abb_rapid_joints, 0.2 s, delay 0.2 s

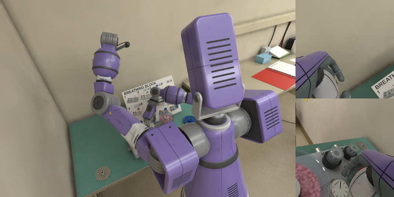R joints 70 11 -63 63 90 -84 -75, 448 39 102, -1 -2 -100, -48 88 -1, 55, tips 15 12 124, 24 82 126, 6 82 125, -10 40 66. L joints 105 24 -46 66 51 -101 26, 598 176 485, 0 0 -100, -100 1 0, 12, tips 17 -28 106, 17 -66 108, 6 -43 74, -10 -41 66. Torso joints 530. Base. Camera -256 347 910, 73 -31 -61, -43 -90 -7
T_ROB_R: MoveAbsJ [69.9,10.7,-63.4,62.6,90.4,-84.2,-75.5], vmax, fine, tool0;
T_ROB_R: g_MoveTo 55.5;
T_ROB_R: Set_thumb [14.7,11.7,124.2];
T_ROB_R: Set_index [23.5,82.3,125.7];
T_ROB_R: Set_middle [6.4,82.1,125.2];
T_ROB_R: Set_ring [-10.1,40.2,65.6];
T_ROB_L: MoveAbsJ [104.6,23.9,-46.3,66.0,51.3,-100.9,26.5], vmax, fine, tool0;
T_ROB_L: g_MoveTo 12.3;
T_ROB_L: Set_thumb [17.4,-27.5,106.1];
T_ROB_L: Set_index [17.2,-66.5,108.2];
T_ROB_L: Set_middle [6.4,-43.2,74.1];
T_ROB_L: Set_ring [-10.0,-40.5,65.6];
Set_torso [530.2];
Set_base [0.0,0.0,0.0];

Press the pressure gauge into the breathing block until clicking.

T_ROB_R: MoveAbsJ [70.0,10.7,-63.3,62.7,90.5,-84.4,-75.3], vmax, fine, tool0;
T_ROB_R: g_MoveTo 35.8;
T_ROB_R: Set_thumb [14.7,23.8,124.2];
T_ROB_R: Set_index [23.5,71.3,125.7];
T_ROB_R: Set_middle [6.4,70.1,125.2];
T_ROB_R: Set_ring [-10.0,40.2,65.7];
T_ROB_L: Set_thumb [17.1,-27.0,106.5];
T_ROB_L: Set_index [17.7,-65.8,108.1];
T_ROB_L: Set_middle [6.4,-43.3,74.3];
T_ROB_L: Set_ring [-10.0,-40.4,65.1];
